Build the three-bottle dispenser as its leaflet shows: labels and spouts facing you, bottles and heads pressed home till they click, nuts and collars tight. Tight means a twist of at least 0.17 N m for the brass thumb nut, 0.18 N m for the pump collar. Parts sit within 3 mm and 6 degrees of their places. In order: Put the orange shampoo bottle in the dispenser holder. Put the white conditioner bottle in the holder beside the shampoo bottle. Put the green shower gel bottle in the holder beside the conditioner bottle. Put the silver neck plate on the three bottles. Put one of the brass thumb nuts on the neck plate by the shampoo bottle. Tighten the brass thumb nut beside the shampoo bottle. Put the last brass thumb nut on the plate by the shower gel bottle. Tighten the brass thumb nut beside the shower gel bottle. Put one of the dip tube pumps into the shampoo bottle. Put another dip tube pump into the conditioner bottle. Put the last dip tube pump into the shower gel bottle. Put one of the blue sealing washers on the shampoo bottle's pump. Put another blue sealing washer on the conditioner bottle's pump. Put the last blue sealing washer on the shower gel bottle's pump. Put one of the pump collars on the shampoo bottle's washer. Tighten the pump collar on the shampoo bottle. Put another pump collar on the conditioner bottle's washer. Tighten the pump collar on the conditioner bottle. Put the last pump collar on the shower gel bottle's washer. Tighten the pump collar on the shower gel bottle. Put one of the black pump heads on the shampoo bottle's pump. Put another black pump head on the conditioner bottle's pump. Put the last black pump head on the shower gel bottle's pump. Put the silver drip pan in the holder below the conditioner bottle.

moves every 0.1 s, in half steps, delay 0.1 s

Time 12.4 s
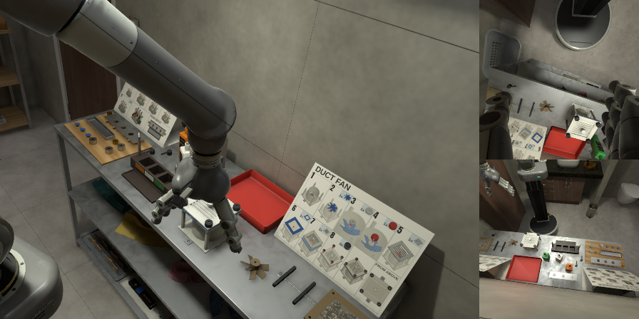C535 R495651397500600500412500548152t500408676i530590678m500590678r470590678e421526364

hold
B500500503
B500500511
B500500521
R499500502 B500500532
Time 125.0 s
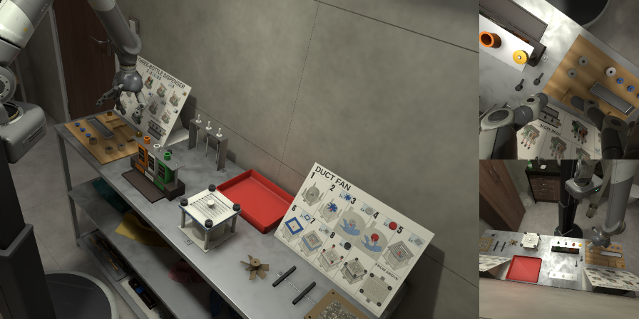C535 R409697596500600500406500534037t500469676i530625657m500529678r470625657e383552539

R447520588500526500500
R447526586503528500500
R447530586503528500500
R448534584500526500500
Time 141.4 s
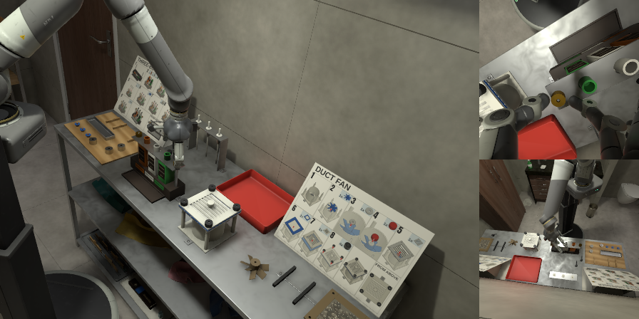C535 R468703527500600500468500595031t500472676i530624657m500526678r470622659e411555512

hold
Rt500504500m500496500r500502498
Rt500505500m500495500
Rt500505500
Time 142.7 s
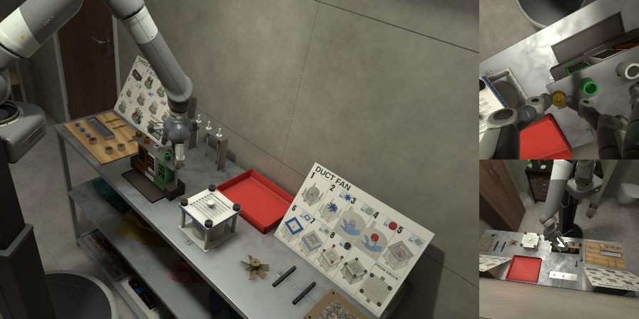C535 R468703527500600500481500598019t500477676i530612667m500520678r470605672e410555514

R500502500500602500500i500492505e482508545
R500502500500610500500i500492505
R500502500500612500500i500492504r500505497
R500500500500612500500
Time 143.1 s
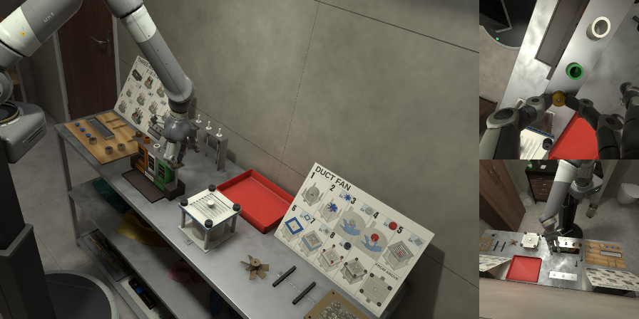C535 R468703527500600500556500583019t500477676i530602673m500519677r470602674e406557524

R500502500500612500500
R500502500498610499500i500496502
R500500500498610499500
R500502500500612500500
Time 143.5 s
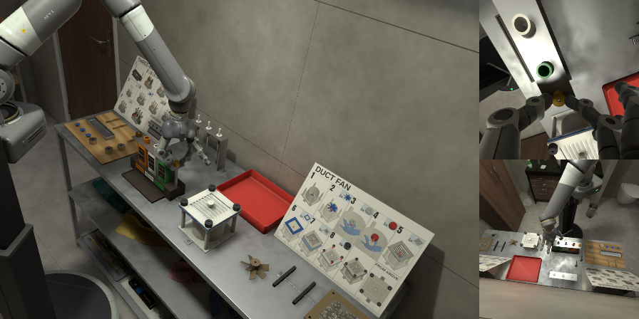C535 R468703527500600500599500511019t500477676i530597675m500520677r470607671e402561534

R500502500500612500500e477530551
R500502500500610500500
R498502499498610499500
R498502499498612499500
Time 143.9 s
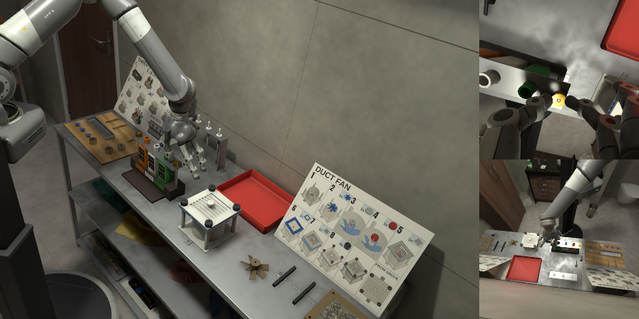C535 R468703527499600500573501432019t500477676i530595677m500519677r470608671e397568545

R498502499500612500500
R498502499500610500500
R500502497498610499500
R498502499498612499500
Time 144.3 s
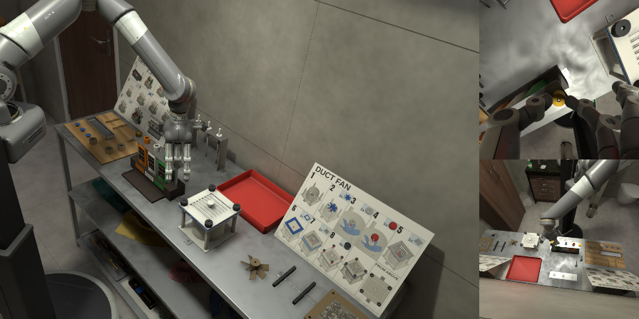C535 R468703527500600500496500400019t500477676i530595677m500519677r470608671e392577554

R498502499500612500500e479556542
R498502499500608500500
R498502499499606502500
R500502497499606502500
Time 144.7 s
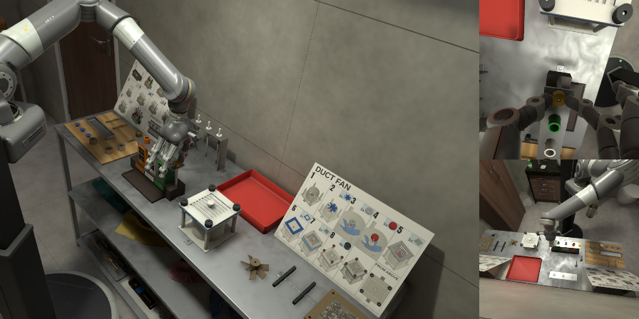C535 R467703527500600500422500437019t500477676i530595677m500519677r470608671e387589562

R500502497500606500500
R498502499498592499500
R498502499499572502500
R498502499500542500500
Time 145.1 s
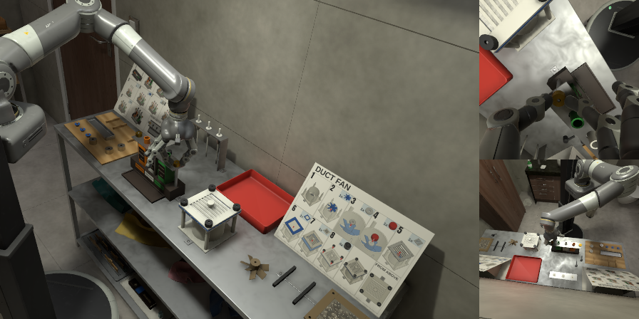C535 R467703527500600500400500507018t500477676i530595677m500519677r470608671e384598567

R498502499500514500500
hold
hold
R498500499500492500500t500506498m500493498
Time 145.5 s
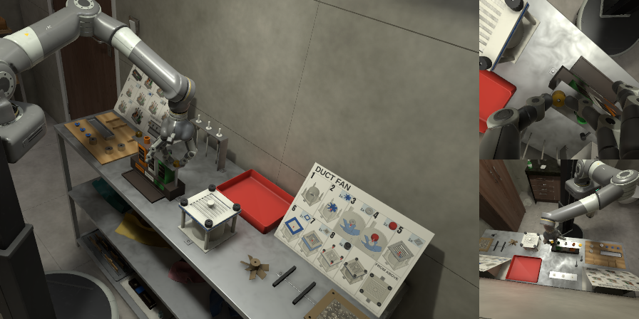C535 R468704527500600500402500519018t500477676i530595677m500519677r470608671e384599567

R498498499500482500500t500501500m500499500
R498498499500462500500t500499500m500501500
R498496499500442500500t500498500m500502500
R500496497500420500500t500497500m500503500
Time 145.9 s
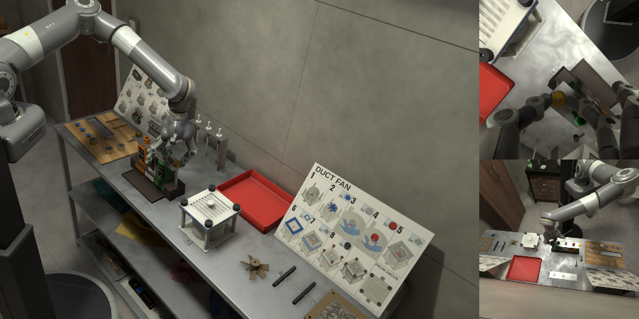C535 R467703527500600500400500491022t500475676i530595677m500521678r470608671e385594565

R500498497499402502500t500497500m500503500
R500500500499394502500
R500500500500392500500i500505497r500503498
R500498500502390501500i500517491m500502500r500508494e518454468
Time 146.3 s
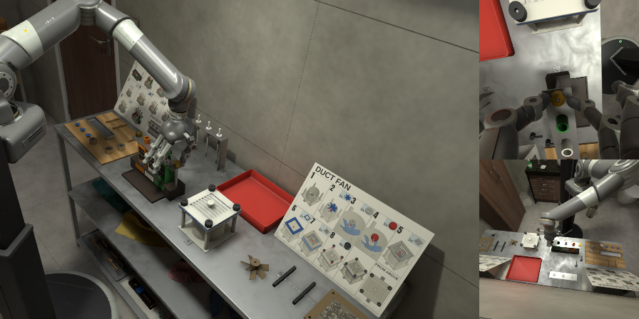C535 R467703527500600500429499430027t500473676i530595677m500523678r470608671e389583559

R501498498502390501500i500520488r500511492
R501498498500390500500t500499500i500516490r500508494
R500498500500390500500i500514489m500501501r500506495
R500500500500390500500i500511492r500505496
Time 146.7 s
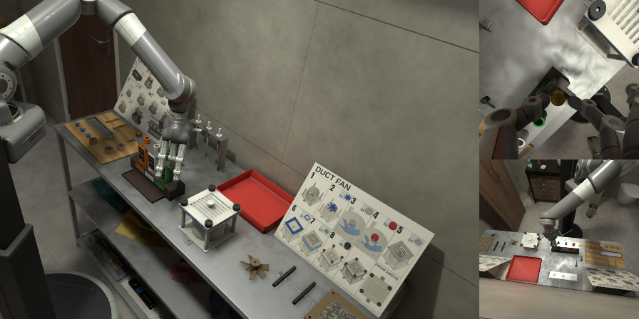C535 R468703527500600500506500400029t500472676i530614665m500525678r470616664e393573551

R502500501500392500500i500508493r500505496
R502498501502392501500
R502498501502390501500i500502498r500505496
R500500500500390500500r500505496
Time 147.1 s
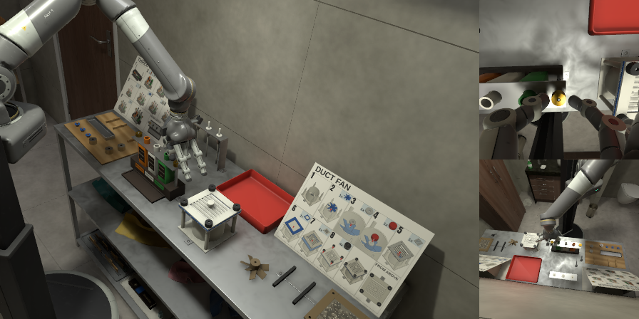C535 R468703527500600500579500439031t500472676i530623658m500526679r470621661e398565540

R499500502500392500500
R499498502500392500500e518478458
R500498500500390500500
R500500500500390500500
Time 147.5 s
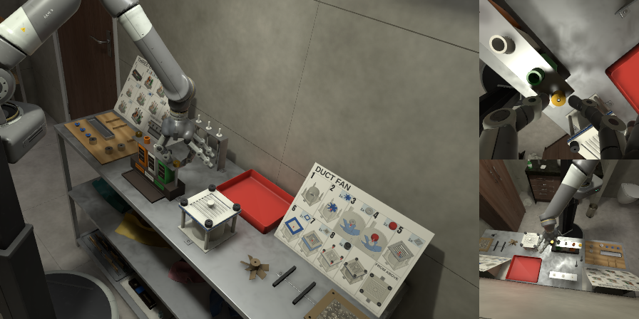C535 R468703527500600500598500519031t500472676i530625656m500526679r470624657e402559530

R500500500502392501500
R499500502502392501500
R500500500500392500500
R498498499500392500500
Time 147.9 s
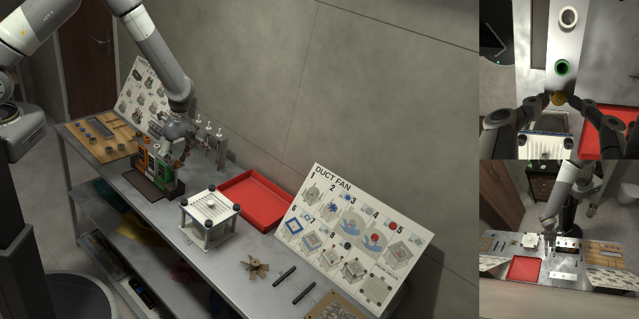C535 R468703527500600500550500586031t500472676i530625656m500526679r470625657e407556520

R497500500500394500500
R497504500500410500500
R500506500500430500500e512500482
R500504500500460500500
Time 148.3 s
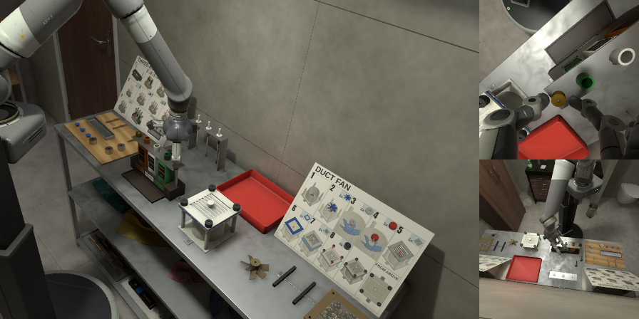C535 R467703527500600500478500598031t500472676i530625656m500526679r470625657e410555513

hold
hold
Rt500504500m500495500
Rt500506500m500494500
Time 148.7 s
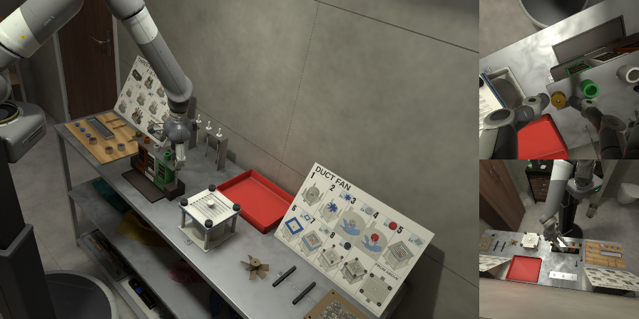C535 R467704527500600500467500594029t500472676i530625656m500525679r470625657e411555512

hold
Rt500502499m500497499
R500500500500502500500t500504498i500497503m500493497r500497503
R500500500500524500500t500508497i500493506m500488495r500493506
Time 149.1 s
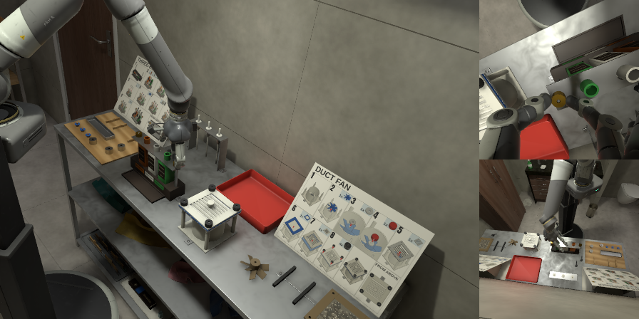C535 R467704527500600500468500595022t500475676i530625656m500521678r470625657e411555512

R500498500500552500500t500509497i500493506m500486495r500493506
R500498500500580500500i500492506r500492506
R502498501500600500500t500509497i500492506m500486495r500492506
R500498500500610500500i500492506r500492506
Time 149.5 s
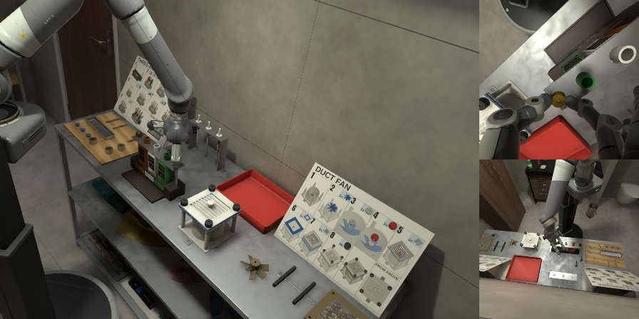C535 R468704527500600500514500599019t500477676i530617663m500519678r470616664e408556518

R501498498500612500500i500492505r500492505
R501498498500612500500i500492505r500492505
R501498498500612500500i500492505r500492505
R501500498498610499500i500492505r500492505e475522554
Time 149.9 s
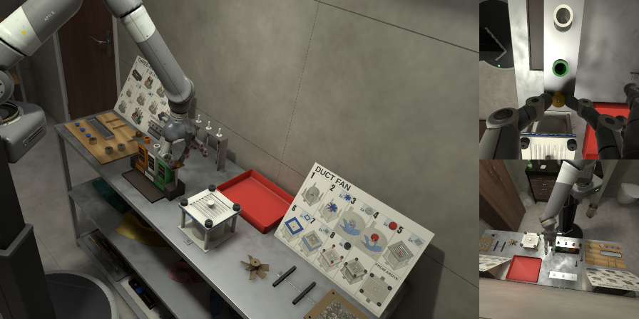C535 R468704527500600500590500543019t500477676i530606671m500519678r470606671e404559528

R498500499498610499500i500492505
R498498499500610500500
R500500497500612500500
R500500497500612500500
